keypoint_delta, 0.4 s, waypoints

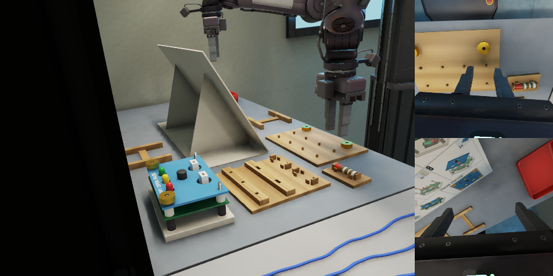R 15 110 1054, 0 100 0, 10 0 99, 110. L 275 257 669, 0 100 0, 25 0 -97, 36. Base. Camera 322, -3 36 93, 100 9 0

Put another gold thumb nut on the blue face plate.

R501500500499499500499499500 L531501511500499500504500501 B500500500
